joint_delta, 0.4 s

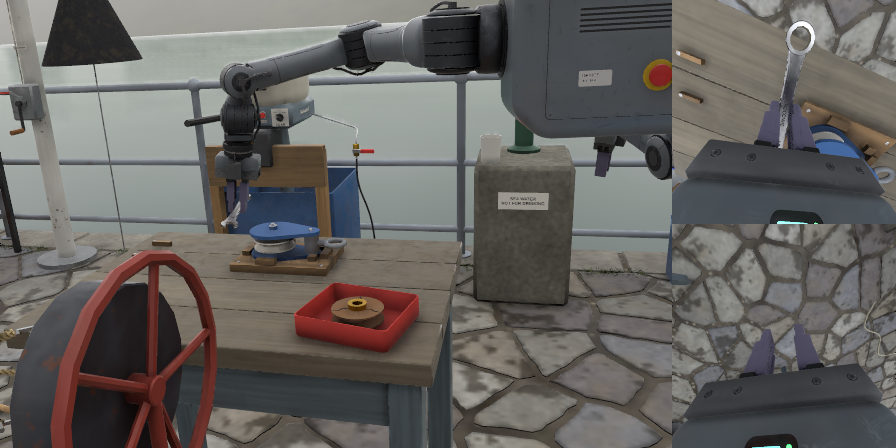R joints 34 0 -12 75 38 -98 91, 636 -211 69, 21 1 -98, 88 -45 18, 30. L joints 89 24 102 87 73 -6 -21, 272 716 103, 6 13 -99, 0 -99 -13, 16. Torso joints 472. Base. Camera -1148 354 507, 95 9 -30, 8 -100 -6

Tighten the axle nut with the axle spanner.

R501500499501501498500500 L589433552582460613528484 T499 B500500500
